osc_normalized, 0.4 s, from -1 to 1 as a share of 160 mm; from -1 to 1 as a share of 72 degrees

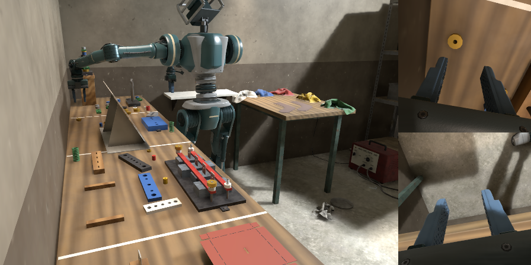R 463 35 962, -1 0 -100, -100 9 1, 44. L 282 698 979, 0 -1 -100, -12 -99 1, 44. Base. Camera -1637 885 1344, 85 -44 -30, -46 -89 1

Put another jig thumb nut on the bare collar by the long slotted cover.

[0.000, 0.000, 0.000, 0.000, 0.000, 0.000, 0.21, -0.007, 0.010, -0.253, -0.002, 0.003, 0.018, 0.20, 0.000, 0.000, 0.000]
